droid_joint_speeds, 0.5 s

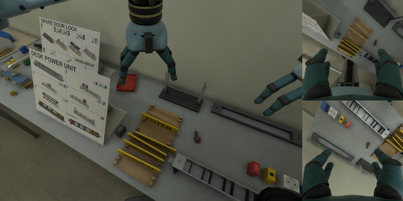R joints 96 97 -65 129 -70 114 125, 300 -373 314, 0 0 -100, -2 100 0, 99, tips 19 -57 131, 19 58 132, -19 58 132, -19 -58 132. L joints 118 10 -90 85 -63 97 -13, 409 -36 351, 0 0 -100, 0 -100 0, 112, tips 19 66 131, 19 -66 131, -19 -66 131, -19 66 131. Torso joints 705. Base. Head -7 52. Camera 127 -12 598, 61 -7 -79, -12 -99 0

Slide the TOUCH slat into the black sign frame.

[-0.23, -0.56, -0.14, 0.16, -0.25, -0.31, 0.07, 0.45, 0.000, 0.033, 0.000, 0.000, -0.031, 0.001, 0.000, -0.031, 0.001, 0.000, 0.031, 0.001, -0.01, 0.70, 0.02, 0.52, -0.04, 0.10, -0.16, 0.00, 0.000, 0.000, 0.000, 0.000, 0.000, 0.000, 0.000, 0.000, 0.000, 0.000, 0.000, 0.000, 0.000, 0.000, 0.000, 0.000, 0.00, 0.00]
